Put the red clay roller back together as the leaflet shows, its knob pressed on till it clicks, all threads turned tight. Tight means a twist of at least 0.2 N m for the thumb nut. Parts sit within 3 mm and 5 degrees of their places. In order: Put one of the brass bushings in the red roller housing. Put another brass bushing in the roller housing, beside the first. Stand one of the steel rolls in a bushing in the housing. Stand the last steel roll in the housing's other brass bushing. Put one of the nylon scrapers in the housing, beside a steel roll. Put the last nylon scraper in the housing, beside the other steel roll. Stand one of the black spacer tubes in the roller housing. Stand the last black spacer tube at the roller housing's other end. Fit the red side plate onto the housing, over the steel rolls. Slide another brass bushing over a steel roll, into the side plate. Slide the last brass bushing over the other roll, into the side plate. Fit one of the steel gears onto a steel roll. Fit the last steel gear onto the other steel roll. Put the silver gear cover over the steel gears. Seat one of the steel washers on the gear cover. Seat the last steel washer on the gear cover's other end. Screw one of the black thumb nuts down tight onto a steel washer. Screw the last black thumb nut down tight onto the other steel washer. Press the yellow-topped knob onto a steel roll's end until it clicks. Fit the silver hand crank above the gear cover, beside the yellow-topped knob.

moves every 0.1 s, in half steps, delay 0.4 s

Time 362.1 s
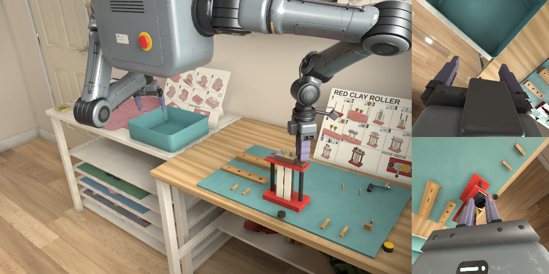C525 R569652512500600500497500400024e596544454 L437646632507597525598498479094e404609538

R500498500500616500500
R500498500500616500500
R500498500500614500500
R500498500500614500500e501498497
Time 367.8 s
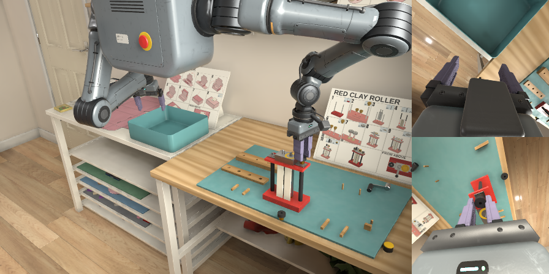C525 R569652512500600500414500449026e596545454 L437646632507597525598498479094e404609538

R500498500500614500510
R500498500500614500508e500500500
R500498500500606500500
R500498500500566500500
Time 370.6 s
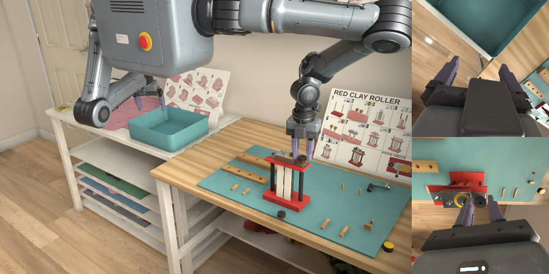C525 R569652512500600500592500460034e596543455 L437646632507597525598498479094e403610538

hold
hold
hold
R500500500
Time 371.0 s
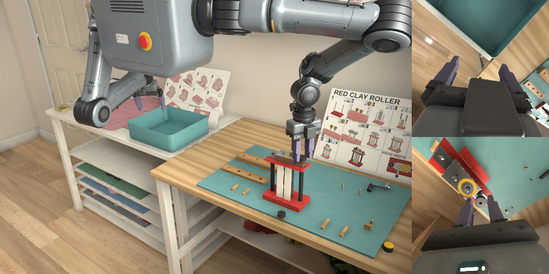C525 R569652512500600500593500536034e596543455 L437646632507597525598498479094e403609538

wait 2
R500500500500548500500
R500500500500594500500
R500500500500610500500
R500500500500612500500
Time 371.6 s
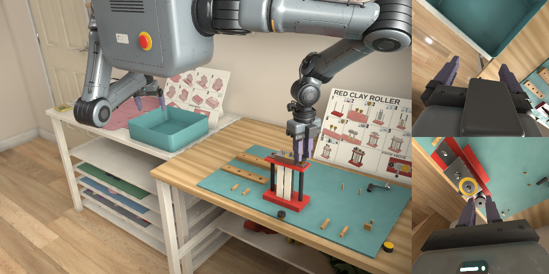C525 R569652512500600500592500540026e597542456 L437646632507597525598498479094e404609538

R500500500500614500500e503498501
R500500500501614502500
R500500500500612500500
R500500500500612500500
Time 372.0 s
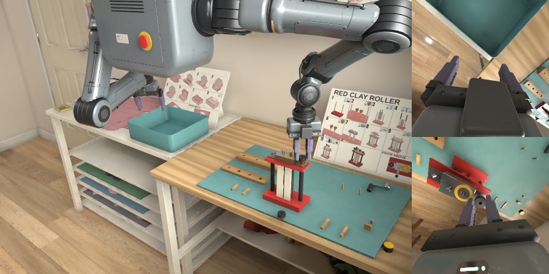C525 R569652512500600500599500485026e596543455 L437646632507597525598498479094e404609538

R500500500500612500500
R500500500500614500500e502498499
R500500500500614500500
R500500500500614500500
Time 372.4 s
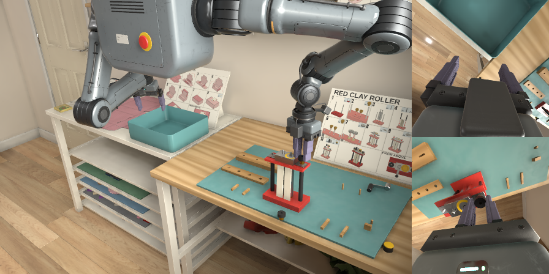C525 R569652512500600500553500416026e596544455 L437646632507597525598498479094e403610538

R500500500500612500500
R500500500500612500500
R500500500500614500500e500500500
R500500500500614500500
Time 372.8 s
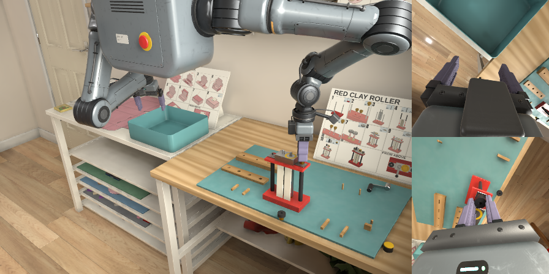C525 R569652512500600500471500404026e596544455 L437646632507597525598498479094e403610538

R500500500500612500500
R500500500500612500500
R500500500500612500500e501498497
R500498500500614500510
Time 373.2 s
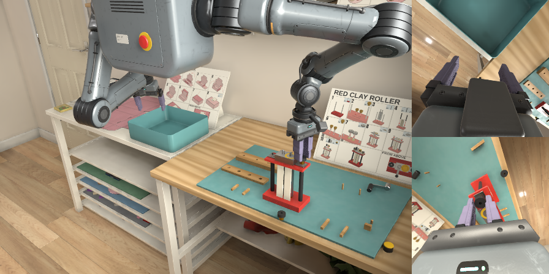C525 R569652512500600500409500459026e596545454 L437646632507597525598498479094e403609538

R500498500500614500508
R500498500500606500500
R500498500500564500500
R500500500500514500500
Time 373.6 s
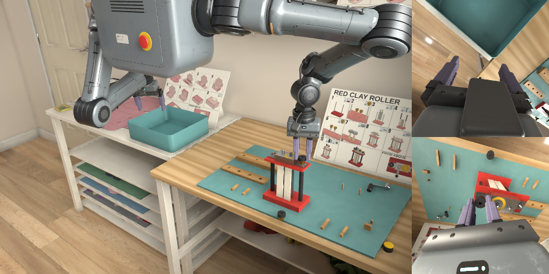C525 R569652512500600500409500542026e596545454 L437646632507597525598498479094e404609538

R500500500500456500500
R500500500500410500500e502496506
R500500500500390500500
R500500500502388499500
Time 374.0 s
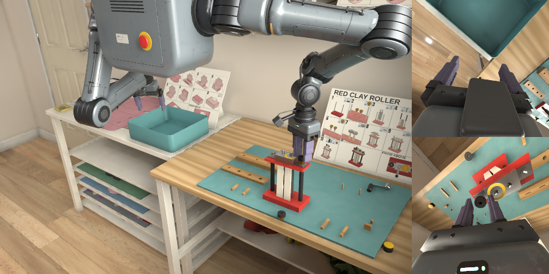C525 R569652512500600500458500591034e595546453 L437646632507597525598498479094e404609538

R499500498500388500500
R500500500500388500500e502494506
R501500502500386500500
R502500499499386498500
